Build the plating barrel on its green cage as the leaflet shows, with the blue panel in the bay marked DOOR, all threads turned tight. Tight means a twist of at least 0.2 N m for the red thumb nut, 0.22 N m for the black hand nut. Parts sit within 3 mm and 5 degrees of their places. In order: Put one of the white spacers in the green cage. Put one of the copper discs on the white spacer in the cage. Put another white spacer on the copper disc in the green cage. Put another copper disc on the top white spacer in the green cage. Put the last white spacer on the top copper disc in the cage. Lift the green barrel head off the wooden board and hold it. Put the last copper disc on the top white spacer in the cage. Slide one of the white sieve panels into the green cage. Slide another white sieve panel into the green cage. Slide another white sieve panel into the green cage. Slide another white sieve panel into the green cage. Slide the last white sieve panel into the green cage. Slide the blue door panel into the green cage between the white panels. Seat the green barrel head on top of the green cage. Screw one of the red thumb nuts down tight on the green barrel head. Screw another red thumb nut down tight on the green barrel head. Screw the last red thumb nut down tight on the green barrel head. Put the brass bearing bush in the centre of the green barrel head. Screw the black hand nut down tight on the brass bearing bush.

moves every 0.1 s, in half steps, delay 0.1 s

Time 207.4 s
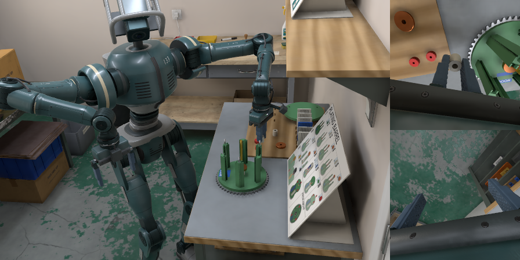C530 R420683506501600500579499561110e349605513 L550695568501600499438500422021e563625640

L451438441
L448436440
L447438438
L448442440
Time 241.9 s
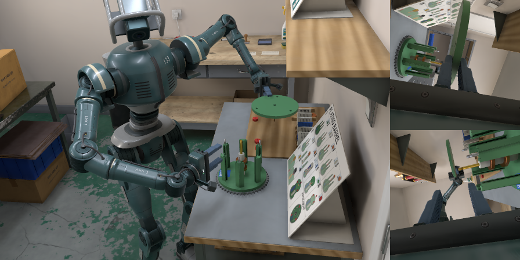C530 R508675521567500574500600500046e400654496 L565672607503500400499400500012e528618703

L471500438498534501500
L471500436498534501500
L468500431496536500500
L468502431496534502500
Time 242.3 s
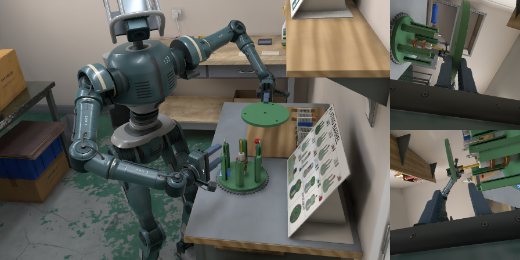C530 R508675521567500574500600500046e400654496 L559673593476500403499400500012e539624696

L466502425498534501500
L466502425498534501500
L465502424498536501500
L466504421498536501500
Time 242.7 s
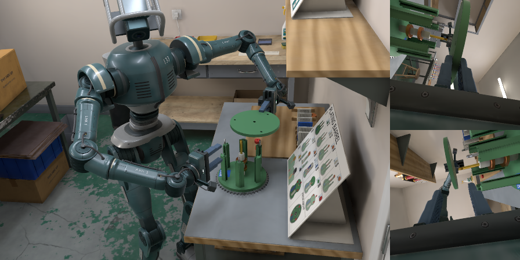C530 R508675521567500574500600500046e400654496 L551674576450500413499400500012e549633684

L467502423498534501500e541536408
L468502425496532502500e536528402
L472502434498528501500e525528411
L476504449498524501500
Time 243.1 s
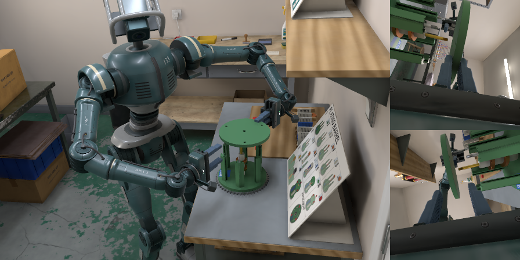C530 R508675521567500574500600500046e400655496 L544675559429500430499400501012e559642664

L488500472498512501500
hold
hold
L501498502499500503500
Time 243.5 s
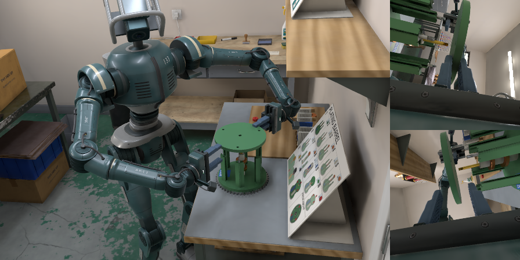C530 R508675521567500574500600500046e400655496 L542675554423501436499400500012e561645654

L500498500
R501500502
R515496515
R530492531502502499500
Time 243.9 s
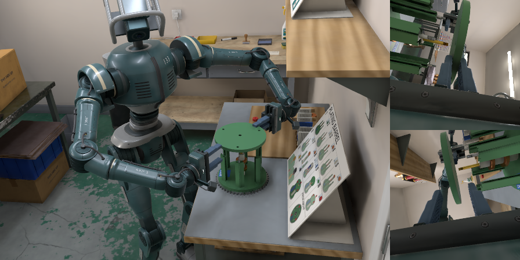C530 R508675521567500574500600500046e400655496 L542675554423500436499400500012e561645654

R533492536
R529498533
R517500519
hold
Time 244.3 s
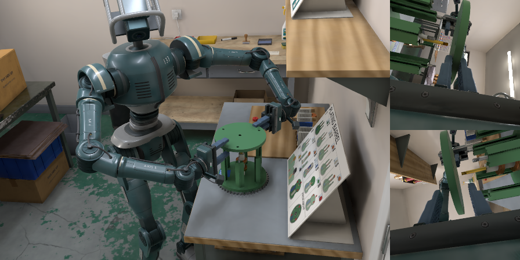C530 R515674529568499574501600501046e406656497 L542675554423500436499400500012e561645654

hold
R499500498500500500460
R500500500500500500460
R500500500500500500460
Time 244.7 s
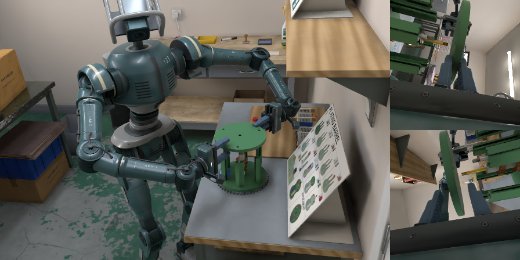C530 R515674528568499573501600501040e406656497 L542675554423500436499400500012e561645654

R500500500500500500465
hold
hold
hold
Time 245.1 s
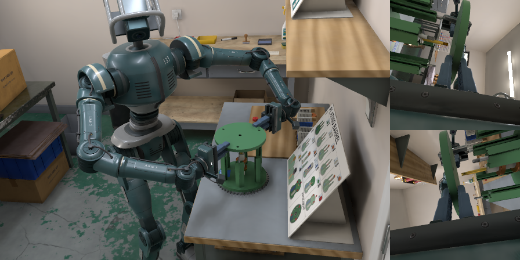C530 R515674528568499573501600501012e406656497 L542675554423500436499400500012e561645654

hold
hold
hold
L500500500500500500522
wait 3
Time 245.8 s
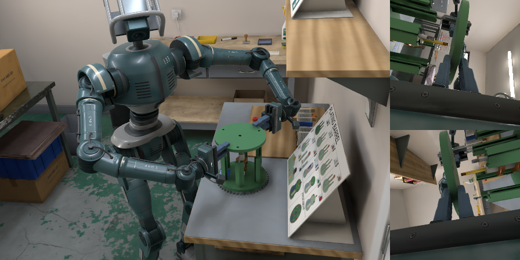C530 R515675528568499573500600501012e406656497 L542675554423501436499400500021e561645654

R498496501
hold
L510500509
L528500525
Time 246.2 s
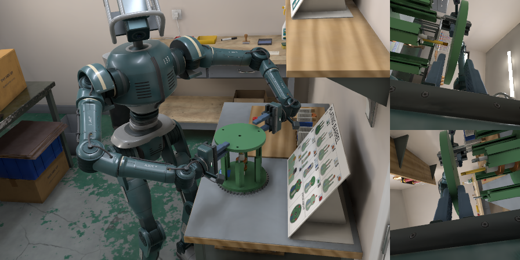C530 R515675528568500573500600500012e405656497 L542675554423500436499400500034e561645654

R492498486502502499500 L539502540501502497528
R475500461502508499500 L534508549503502492500
R457500436502514499500 L523516560507504486500
R447500422502516499500 L517522575512508477500
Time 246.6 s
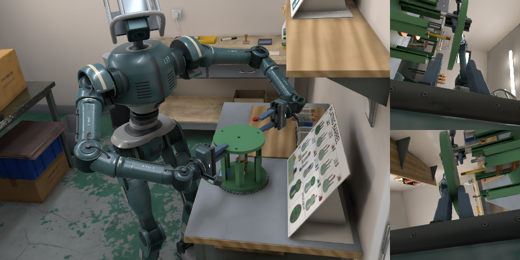C530 R513675524570500572500600500012e402655496 L549676562423503436497400499046e560644658

R445498417501518497500 L516528589513508470500
R447498416501518497500 L518530592515508470500
R444500415500518500500e450486500 L518530592515508470500
R444500415500518500500 L515530591515510470500
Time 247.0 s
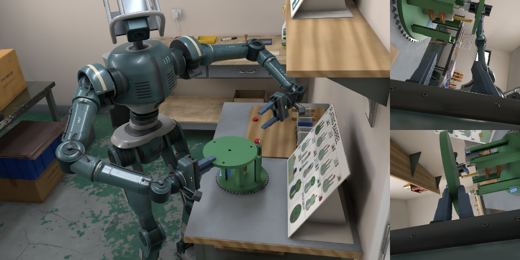C530 R499675504580500560500600500012e386653496 L553682583423528443474404489062e556637673

R443500411500518500500 L520530592515510470500
R444500415502518499500 L523528590515510470500
R443500413501518497500 L532530586515508468500
R444500415499518498500 L543528580515508470500
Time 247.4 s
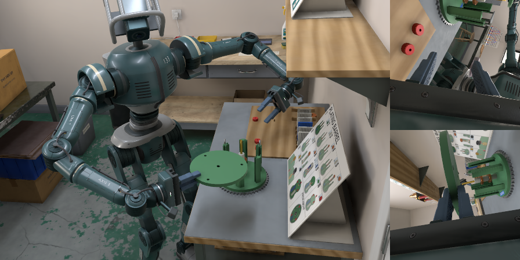C530 R488675487587501550499600500012e379652497 L557688600428549451454413481062e552634681

R448500420500518500500 L553526573515508470500
R458500433502516499500 L562524563515510470500
R473498457501510497500 L568524553515510470500
R488498481 L577522548515508470500
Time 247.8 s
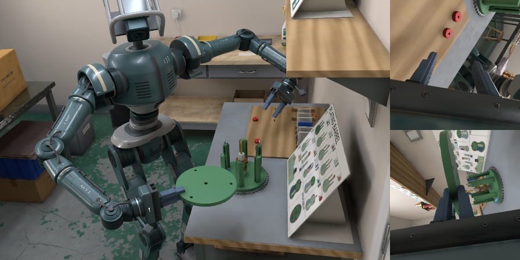C530 R477675470592501538499600500012e375651498 L568694617439570462434429476062e549632685

R498498496 L583522547515508470500
L586522548516508467500
L587520546515508468500
L587520546515508470500
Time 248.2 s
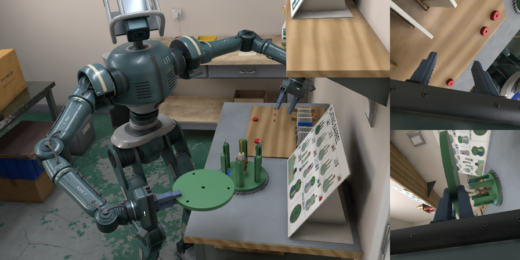C530 R475676467593501537499600500012e374651498 L586699628456586474418450473062e550632683

L588520547515508470500
L587520546515508468500
L589520547516508467500
L587518546515508468500
